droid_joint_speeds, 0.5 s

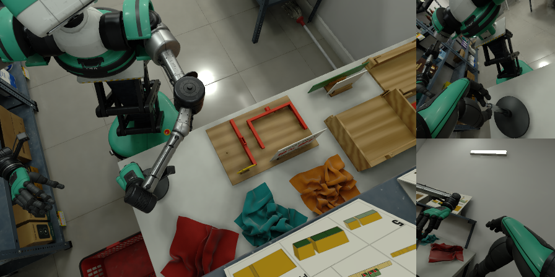R joints 70 67 -72 112 -135 -9 -131, 562 -96 1044, 42 74 -52, 54 26 80, 96, tips 15 -12 123, 21 106 124, 4 106 125, -13 107 122, -28 104 102. L joints 97 30 -82 60 121 -109 -107, 523 151 979, 0 0 -100, 82 58 0, 13, tips 13 -33 123, 24 -66 126, 5 -57 123, -10 -43 56, -22 -41 51. Torso joints 230. Base. Camera 687 363 1791, -33 3 -94, 9 100 0

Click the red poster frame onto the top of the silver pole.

[0.01, 0.01, 0.00, 0.00, 0.00, 0.00, 0.01, 0.00, 0.000, 0.000, 0.000, 0.000, 0.000, 0.000, 0.000, 0.000, 0.000, 0.000, 0.000, 0.000, 0.000, 0.000, 0.000, 0.06, 0.74, 0.07, 0.72, 0.16, 0.49, 0.93, 0.68, 0.002, 0.010, 0.002, 0.002, -0.002, 0.000, 0.002, -0.015, 0.005, 0.001, 0.004, 0.015, 0.001, 0.002, 0.009, -0.002, 0.000, 0.001, 0.001]
